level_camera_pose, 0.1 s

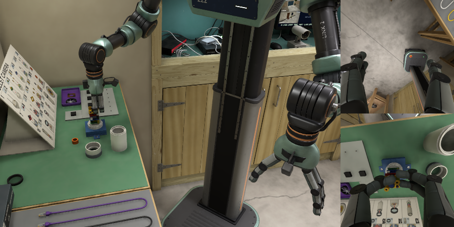R -259 683 1104, 0 100 4, 21 4 -98, 2, tips 0 -12 130, 12 6 129, -12 10 131. L 271 538 543, 0 100 0, -82 0 58, 126, tips 0 75 145, 12 -74 147, -12 -74 147. Base. Camera 1627, 1 53 85, 100 -3 0
R435671526500600504521504402002t500500500i500500500m500500500 L568635386500600500418500558126t500500500i500500500m500500500 B500500500

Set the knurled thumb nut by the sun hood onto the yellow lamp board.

R435671526500600504521504402000t500504498m500495498
